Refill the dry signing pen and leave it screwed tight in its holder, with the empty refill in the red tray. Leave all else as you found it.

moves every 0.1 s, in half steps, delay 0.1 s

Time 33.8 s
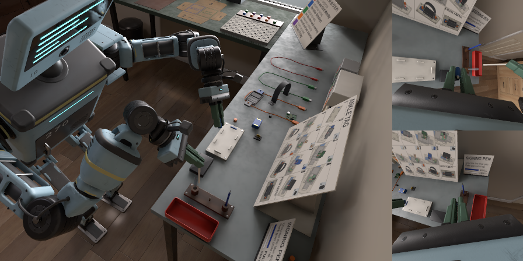C548 R510651347571569487483498401004e421654313 L526659392519575437438459433013e500645497

R512562424493528472500e459552468
R508566438493524476500e461528467
R507556455495518482500e470508471 L500500500
R502538471498512488500e481508483
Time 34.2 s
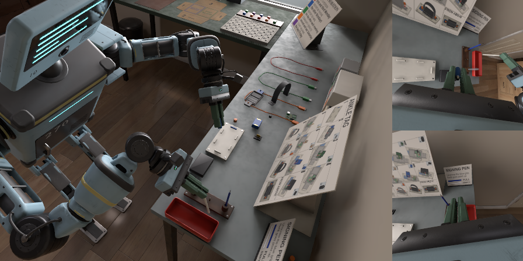C548 R513663330578553468463499407004e413663305 L526659392519575437438459433013e500645497

R502518487
R501506497
hold
hold
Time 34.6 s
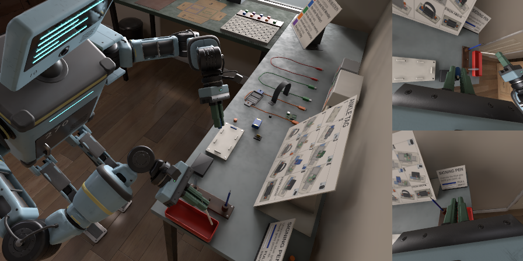C548 R513668326579549463458500409004e410664303 L526659392519575437438459433013e500645497

R500518500e494496494
R500536500e492494491
R496550500e490508494
R490556503502500503500e490522499
